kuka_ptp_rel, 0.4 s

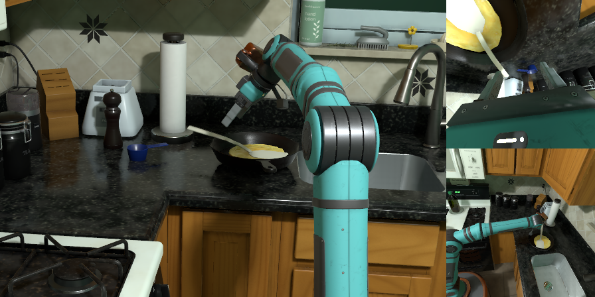R joints 81 13 76 31 73 -65, 300 -768 159, 54 -22 -82, 36 93 -1, 78. Camera 233 885 626, 5 -95 -32, -100 -7 3

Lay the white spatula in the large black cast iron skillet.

PTP_REL {A1 0.32, A2 -1.23, A3 1.10, A4 0.06, A5 0.31, A6 -0.20}
